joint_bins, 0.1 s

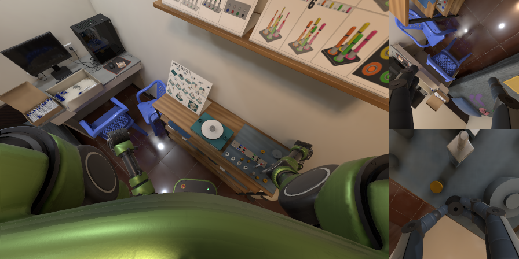R joints 52 22 48 -34 -91 -55, 316 -614 28, 1 0 -100, 99 16 1, 21, tips 0 -19 145, 12 19 146, -12 20 146. L joints 35 -18 124 -26 -106 -32, 327 461 215, 42 39 -82, -90 5 -44, 126, tips 0 75 145, 12 -74 147, -12 -74 147. Torso joints 816. Base. Camera 94 4 981, 44 4 -90, 8 -100 0

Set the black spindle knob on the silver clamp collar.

128 126 136 128 123 125 10 128 128 128 128 128 128 128 127 128 128 128 128 128 128 128 255 128 128 128 128 128 128 128 128 128 128 128 128 128
